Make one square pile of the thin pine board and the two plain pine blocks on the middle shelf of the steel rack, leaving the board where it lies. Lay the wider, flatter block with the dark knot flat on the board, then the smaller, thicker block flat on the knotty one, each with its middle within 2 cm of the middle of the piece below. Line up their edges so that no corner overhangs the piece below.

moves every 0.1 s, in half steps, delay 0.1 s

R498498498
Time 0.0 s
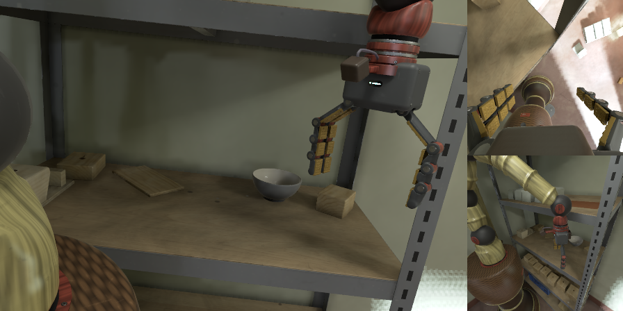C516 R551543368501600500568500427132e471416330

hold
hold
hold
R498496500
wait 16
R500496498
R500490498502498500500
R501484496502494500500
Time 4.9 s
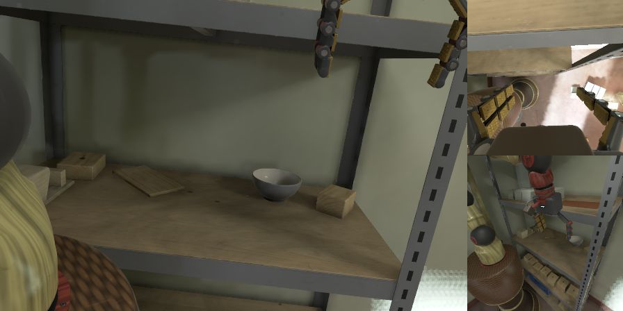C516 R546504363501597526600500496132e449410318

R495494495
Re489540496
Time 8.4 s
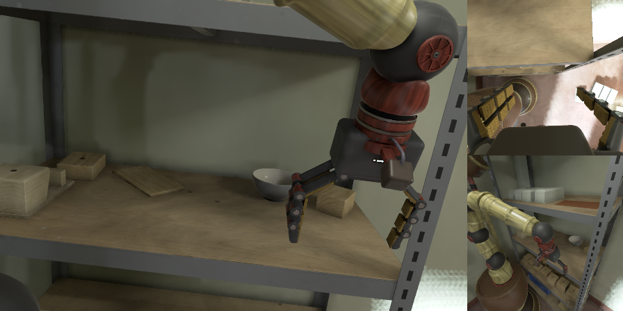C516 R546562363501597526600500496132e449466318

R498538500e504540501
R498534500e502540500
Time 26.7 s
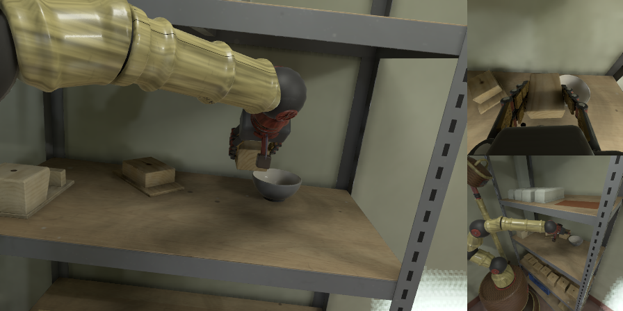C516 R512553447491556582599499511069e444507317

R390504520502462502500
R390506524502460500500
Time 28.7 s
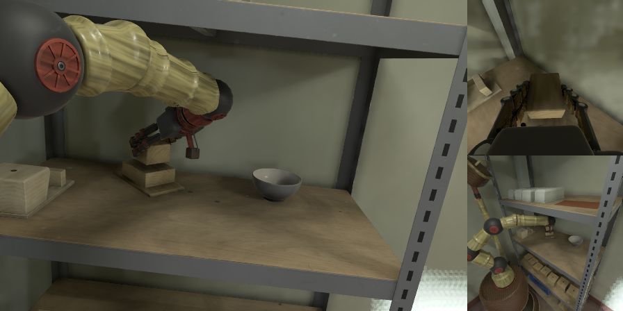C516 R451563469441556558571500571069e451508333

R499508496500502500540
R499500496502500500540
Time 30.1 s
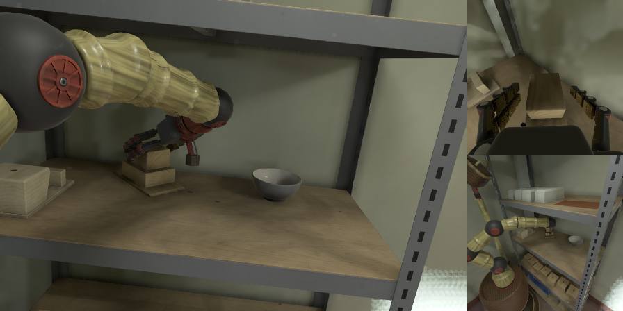C516 R451566469441556559571500571112e451512333

R546464450
R558464440500500500520
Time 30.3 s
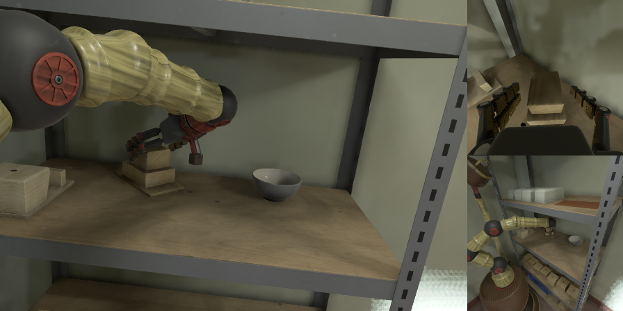C516 R454564466441556559571500571112e450511331

R568468431
R571474428
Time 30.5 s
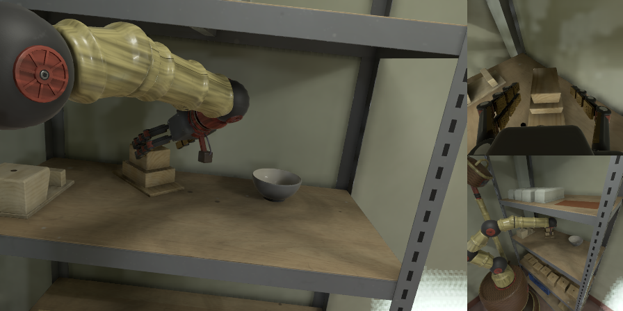C516 R460560459441555559571500571112e450510328

R570480430
R566486433
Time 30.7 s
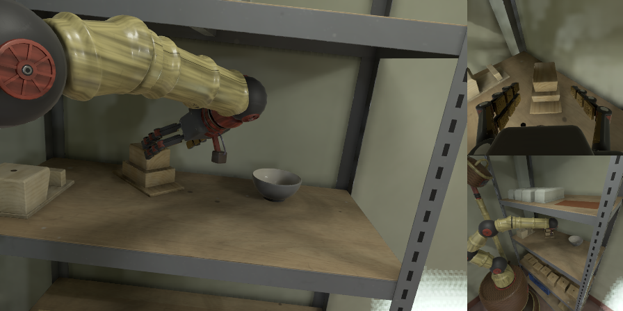C516 R468558452441555559571500571115e449509325

R556494443
R541496457
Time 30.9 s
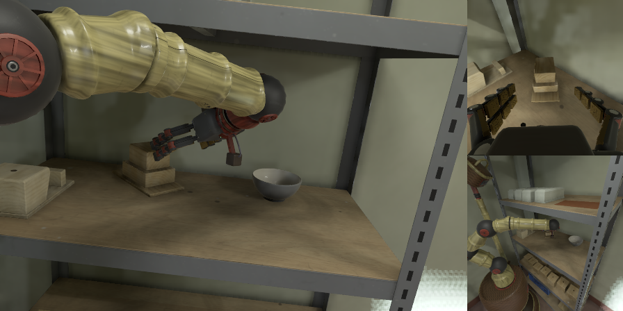C516 R475556444441555559571500571129e449508324

R521498475
R506498491
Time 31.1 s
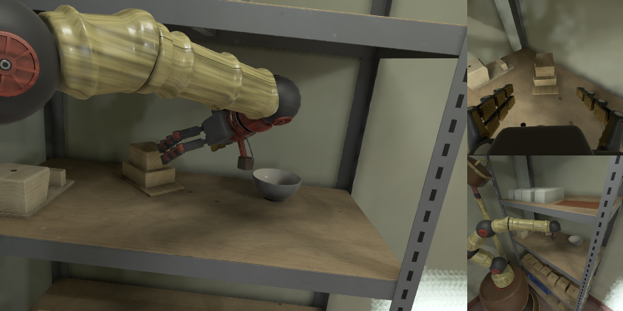C516 R480556440441555559571500571132e449508323

hold
hold
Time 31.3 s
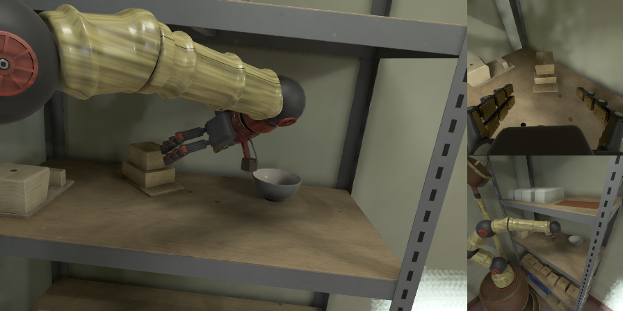C516 R481556439441556559571500571132e449508323

hold
hold
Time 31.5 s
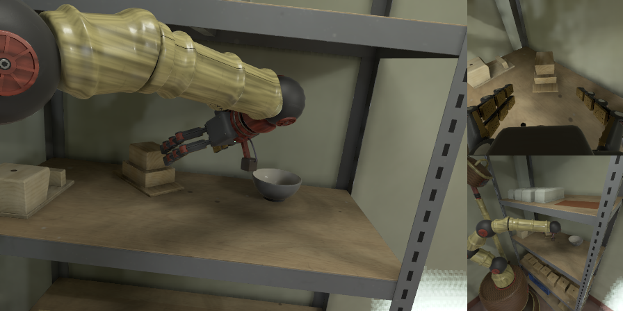C516 R481556439441556559571500571132e449508323

hold
hold
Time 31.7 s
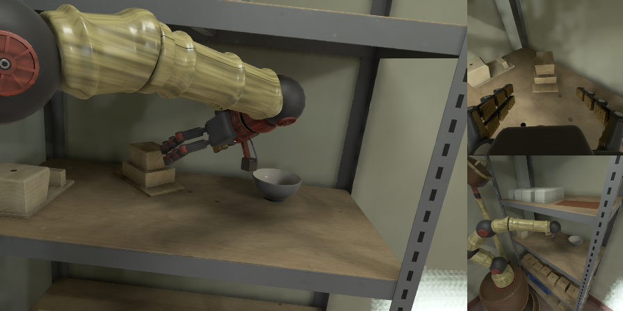C516 R481556439441556559571500571132e450508323

hold
hold
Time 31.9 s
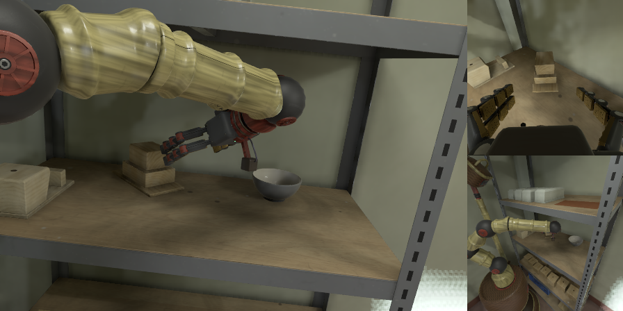C516 R481556439441556559571500571132e450508323

hold
hold
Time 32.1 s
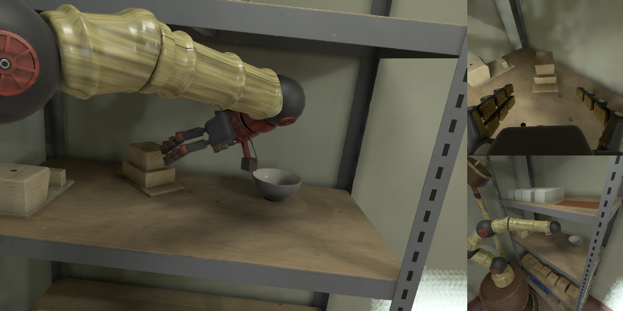C516 R481556439441556559571500571132e450508323

done
